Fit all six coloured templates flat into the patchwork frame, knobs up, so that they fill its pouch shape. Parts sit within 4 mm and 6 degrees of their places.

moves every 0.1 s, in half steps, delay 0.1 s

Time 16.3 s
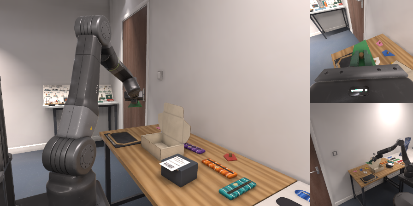C509 R468549540496549587600494507014e445464418

R459608536479484502500
R465606530482486502500
R469602523486486500500
R478594517493488501500
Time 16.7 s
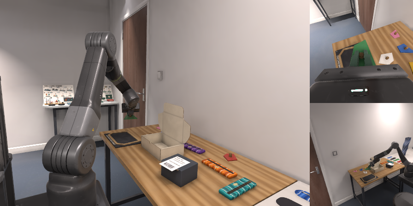C509 R459573549485562577598498520014e447474437

R482586513499492501500
R492574506500496500500
R496560501500498500500
R499540499
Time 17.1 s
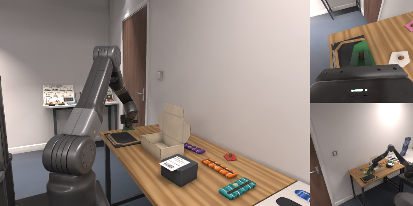C509 R455593552480565574596499527014e449484449

R500524497
R500510497
hold
hold
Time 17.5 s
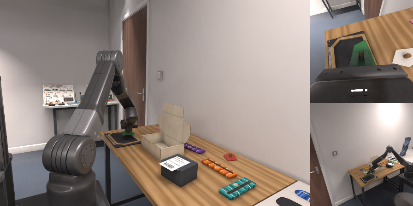C509 R455600552480564574596499527014e451487453

hold
hold
hold
R499496496
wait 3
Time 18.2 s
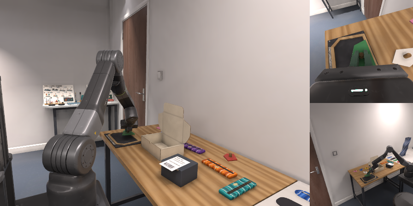C509 R455600552480565574596499527014e451487453

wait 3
R500508494
R501518493
R500522494
R500518497
R500514497
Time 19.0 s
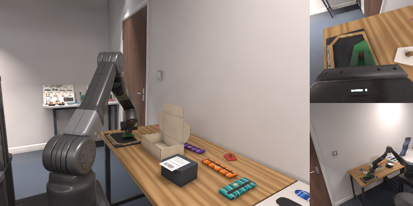C509 R455604552480565574596499527014e452490455

R500510497
R503508497
R504506499
R503502500
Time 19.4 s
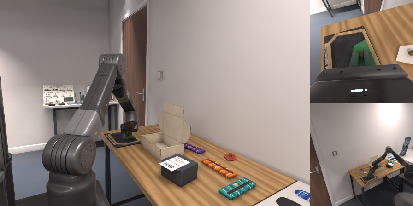C509 R455607552480565574596499527014e453491456

R500502500499500499519
hold
R501498499500500500500
R501498499
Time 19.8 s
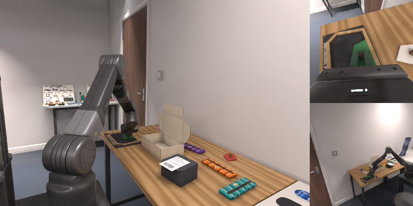C509 R455607552479565573596499527016e453491457

hold
hold
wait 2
R500484497
R501464499
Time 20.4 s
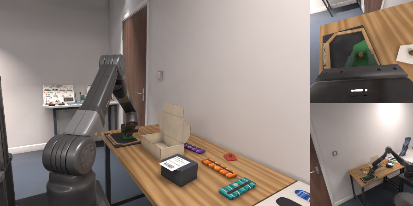C509 R456607552479565573596500527033e453491456

R501438499
R500418497500502500518
R506394494503502500500
R513378493506504497537
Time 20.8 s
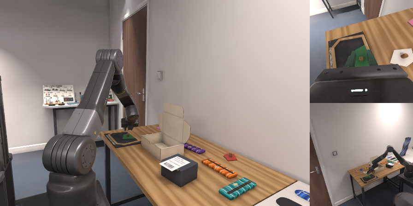C509 R456595552480565573596500527033e450485450

R521368490513504496500
R530360487518502496500
R541360481520502497500
R548364477520504497500
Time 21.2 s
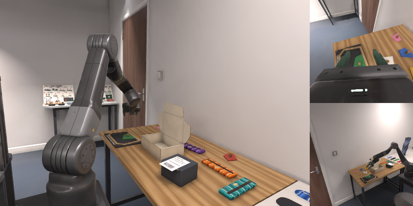C509 R461566550483559579597495525070e448472434

R552376475518504496500
R553388474516504496500
R555410473513506496500
R555434473510506496500
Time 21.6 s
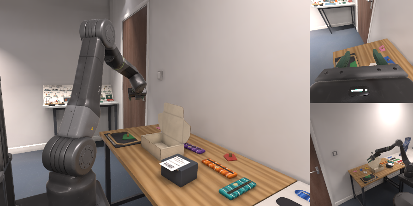C509 R472539545487548587597489521070e448464418

R555462473504504499500
R555484470500504500500
R555496470497506500500
R553500471497506500500
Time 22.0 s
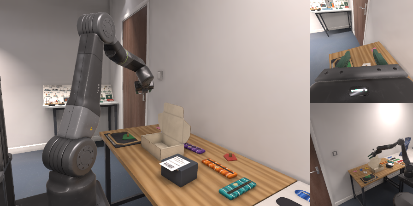C509 R484529539491545589598487517070e450462411

R553500471497506500500
R555500470496506499500
R555498470
R553498468497504500500
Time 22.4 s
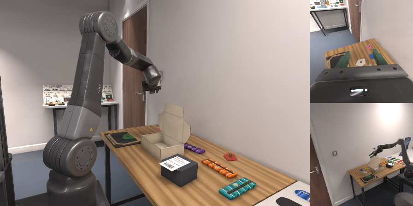C509 R496530532495547588598487513070e452462409

R555500470497506500500
R553498471499506499500
R553498471497506500500
R555498470497506500500
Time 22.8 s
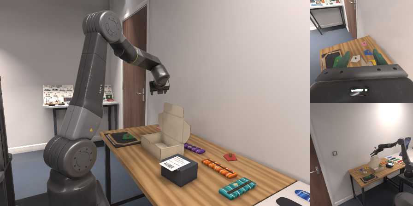C509 R510530525499549587599487509070e456462408

R555500470499506499500
R552500470497506500500
R553500471
R553500471497504500500
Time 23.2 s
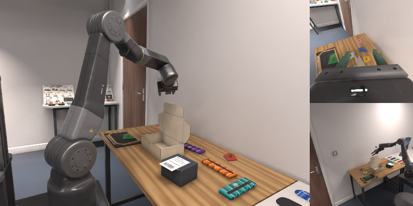C509 R521530520502551586599487505070e459463407

R555498470499506499500
R552498470499506499500
R552498470
R553500471497504500500
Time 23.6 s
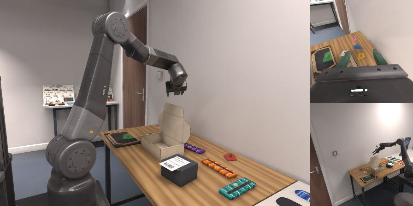C509 R533530513505552585599487502070e463464407

R555500470
R552498470500504500500
R552498470500506500500
R553498471499504499500
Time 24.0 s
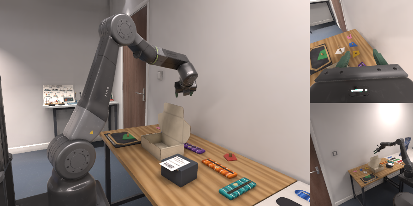C509 R547530506507553584599487499070e470466407

R553498471499504499500
R552498470499504499500
R552498470
R552498470499502499500
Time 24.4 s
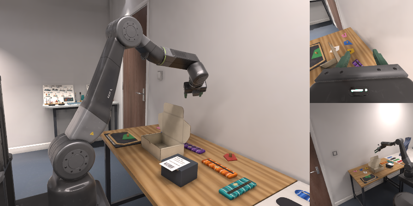C509 R557530501510554584599487497070e474467407

R553500471500504497500
R552500473500504497500
R553500471
R552506470499502499500
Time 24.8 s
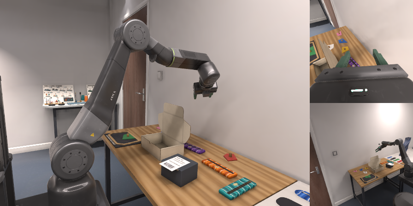C509 R569530494513554583599485495070e481470407

R552522470496502501500
R546534473496502504500
R528524486
hold
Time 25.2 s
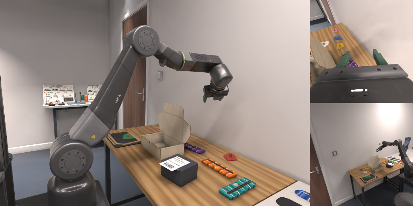C509 R581535488513556582599487494070e490475407

R496498499
hold
R499498499
hold
R497498500
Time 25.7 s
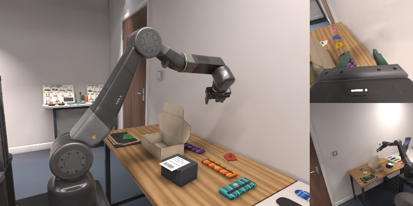C509 R582536487513556582599487494070e491475407

hold
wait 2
R521532487497502503500
R544568475494502509500
R553588471493500510500
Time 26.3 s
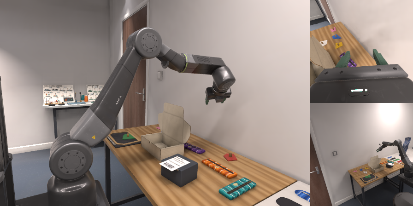C509 R584538487513557581599487493070e492476407

R552592470493500510500
R549598470494502511500
R549604470494502511500
R546604473494500509500
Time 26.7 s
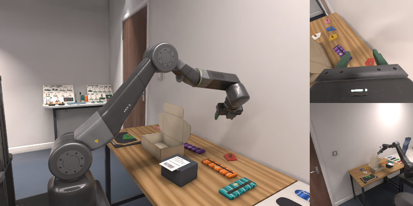C509 R596560480508562578600496493070e507488409

R544602473496500507500
R535594478
R528586483501500499500
R520574488
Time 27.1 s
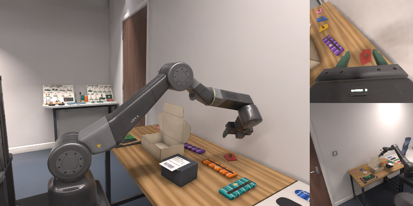C509 R606583475504565576600502493070e520504410

R513562493500500497500
R504542496
R499524499
R497510500
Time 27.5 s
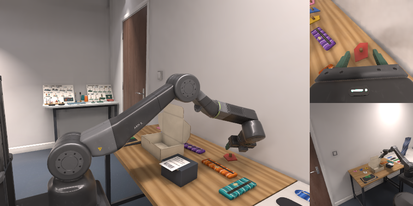C509 R609597473505564576600500494070e526512410

hold
hold
hold
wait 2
R499514516500500500484
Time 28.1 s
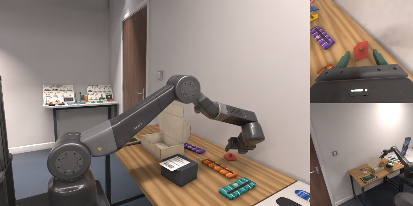C509 R609598473505564576600500493070e526513410

R498528531500500500463
R496538541
R498538542
R498530531
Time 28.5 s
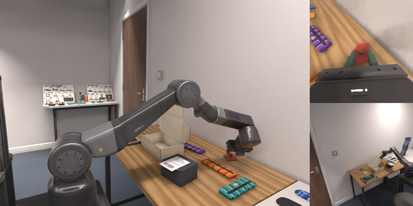C509 R609605480505565576600500494033e528517414

R499518518
R499506507
hold
hold
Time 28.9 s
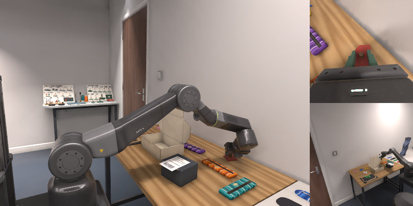C509 R609609483505564576600500494033e528522417

R499498499500500500466
hold
hold
hold
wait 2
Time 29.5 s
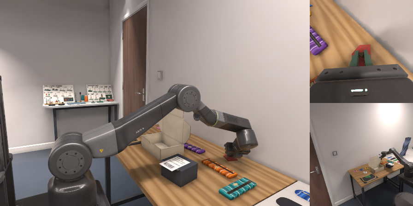C509 R609609483505565576600500494015e529522417

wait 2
R499482501
R499464501
R499440499
R497418497
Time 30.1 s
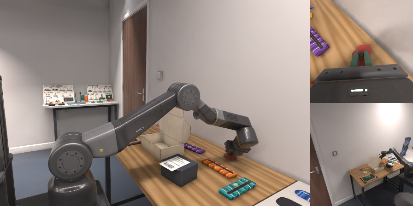C509 R609605484505565576600500493014e528520417

R494394500500500497500
R490378504503500494500
R483368509504500490500
R476362510506500486500
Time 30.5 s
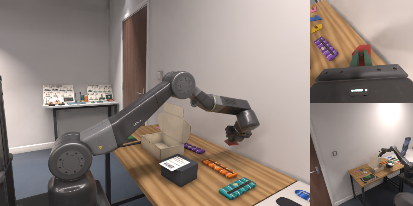C509 R608583484506564577600498493014e521508415

R466360515507500484500
R456362519508498486500
R449374523507498487500
R447386523507498490500
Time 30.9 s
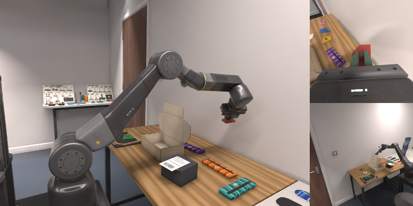C509 R601553487513559580599488493014e508490412

R445406525506498491500
R444428523506498494500
R442456525
R444478523
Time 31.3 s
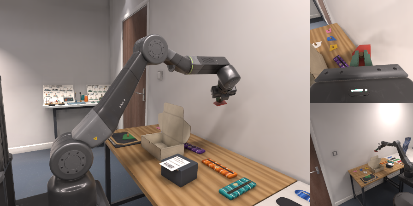C509 R588531493516554583598481494014e492477410

R444492523501498501500
R442498522500496503500
R442498522499496504500
R442498522
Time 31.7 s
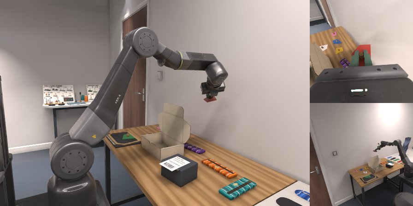C509 R577530498514554583598482495014e487474410

R441498523500496503500
R442498522500496503500
R442498522500496503500
R442498522
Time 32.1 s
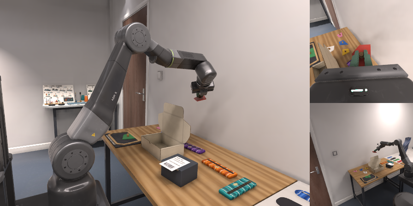C509 R563530504510555583599485498014e478470410

R442498522500496503500
R442498522
R442498522501496501500
R441498523501494501500
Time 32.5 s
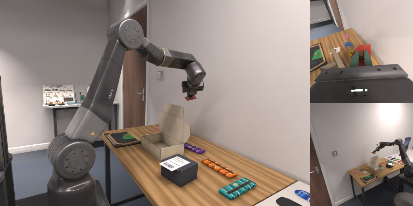C509 R551530510508554584599486500014e472467410

R442498522
R444498520500496500500
R442498522500494500500
R442498522501494501500
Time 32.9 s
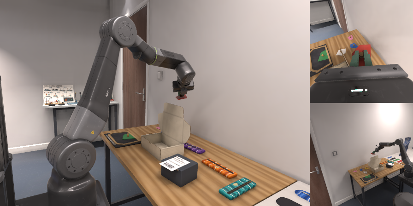C509 R540530514505554584599487503014e467466410

R442498522501494501500
R442498522501494501500
R444496520501496501500
R444498520501496501500
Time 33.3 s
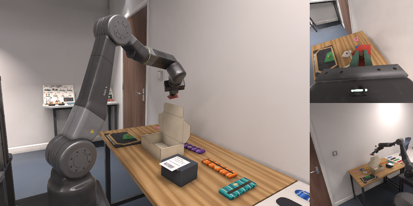C509 R527530520500554584599488507014e463464410

R441498520500494500500
R442498522500494500500
R442498522503494500500
R444496520503494500500
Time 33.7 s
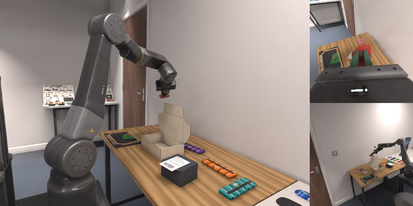C509 R514530525497553584599488511014e458463410

R444496520501494501500
R441498520501494501500
R442498522503494500500
R444498520503494500500
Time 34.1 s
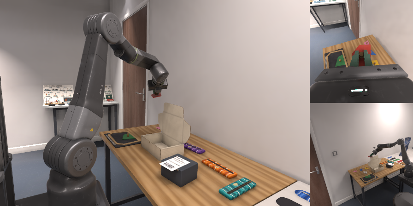C509 R502529531493552585598488515014e454463410

R444498520503494500500
R444496520503492500500
R444498520501492501500
R446498520501494501500
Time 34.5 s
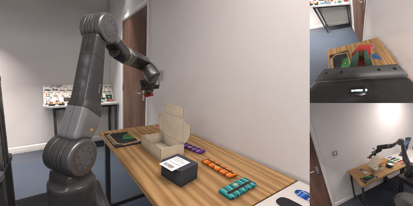C509 R489529536489551586597488520014e451463411

R466498512
hold
hold
hold
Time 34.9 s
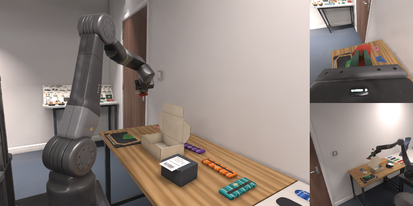C509 R482529540486550585597488522014e450463413

hold
hold
hold
R501498496
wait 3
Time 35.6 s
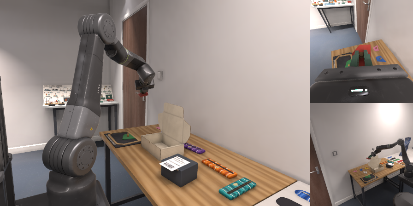C509 R482529539486550585597488522014e450463412

R475498506503498500500
R451498516503494500500
R442498522503494500500
R442500522503494500500
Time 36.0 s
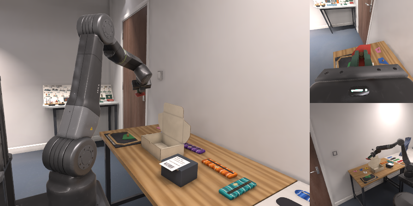C509 R475529542484549586596488525014e448463413

R444506520501494501500
R444518520500494503500
R442536519497494503500
R442554519493494501500
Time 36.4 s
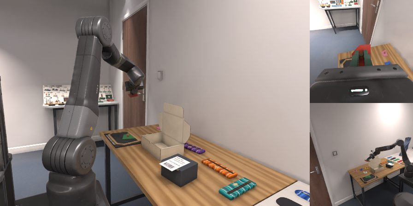C509 R463533547480549585595489529014e446464416

R445570519489494503500
R445584519489494503500
R444594518489496503500
R444600518486496503500
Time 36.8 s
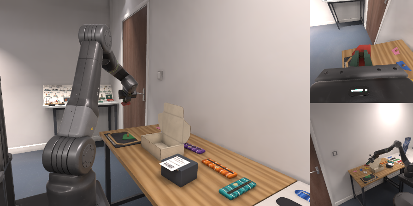C509 R448553553475556579594494534014e443469430

R445606519484494502500
R446608518486494500500
R452606515490496502500
R461600512493496501500
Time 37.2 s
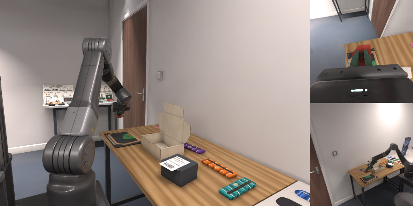C509 R438574557472563572593498538014e440476441

R470594507496496501500
R480586506
R489572503501498501500
R496558499
